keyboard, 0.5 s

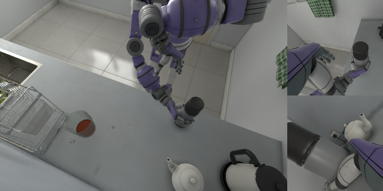R 270 706 275, 97 -9 -22, -22 1 -97, 50, tips 15 13 126, 21 80 124, 4 75 126, -13 79 122. L 108 467 361, -10 96 -25, -91 -19 -36, 96, tips 15 11 123, 21 -104 124, 4 -104 125, -13 -105 122. Camera 835, 2 88 48, 100 -2 0

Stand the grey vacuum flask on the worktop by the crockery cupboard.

R> z6 thumb 0 -39 7 index 0 29 4 middle -1 17 4 ring 0 12 1
